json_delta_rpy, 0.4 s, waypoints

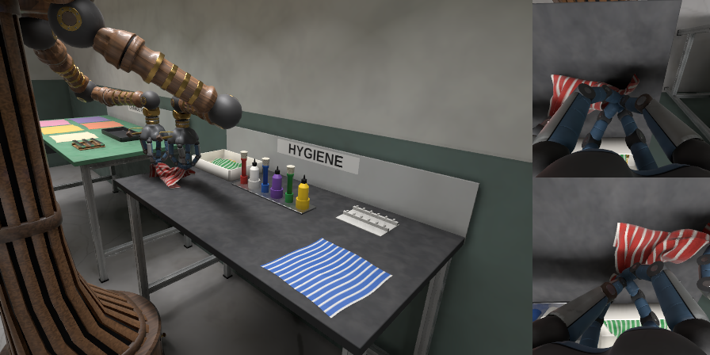R 509 1 86, 1 0 -100, 72 69 1, 0, tips 0 4 177, 14 0 171, 0 23 177, -13 3 170. L 451 160 83, 0 -1 -100, -69 72 0, 0, tips 0 1 176, 15 -1 171, 5 -13 168, -6 -9 182. Base. Camera -206 -1243 529, 66 67 -33, 72 -70 2

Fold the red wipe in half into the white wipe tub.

{"right": {"position": {"x": -10.7, "y": -23.5, "z": 51.0}, "rotation": {"roll": -0.1, "pitch": 0.2, "yaw": 1.2}, "thumb": {"thumb_x": 0.0, "thumb_y": 26.3, "thumb_z": -19.2}, "index": {"index_x": -23.7, "index_y": -0.7, "index_z": -16.2}, "middle": {"middle_x": -0.1, "middle_y": -38.7, "middle_z": -28.2}, "ring": {"ring_x": 20.2, "ring_y": -2.5, "ring_z": -14.1}}, "left": {"position": {"x": -10.4, "y": -13.4, "z": 52.3}, "rotation": {"roll": 0.1, "pitch": 0.0, "yaw": 1.0}, "thumb": {"thumb_x": 0.0, "thumb_y": -24.8, "thumb_z": -19.6}, "index": {"index_x": -24.7, "index_y": 0.5, "index_z": -17.8}, "middle": {"middle_x": -4.4, "middle_y": 15.4, "middle_z": -10.2}, "ring": {"ring_x": 52.0, "ring_y": 9.4, "ring_z": -41.9}}, "base": {"forward": 0.0, "left": -0.3, "turn_left": 0.0}}
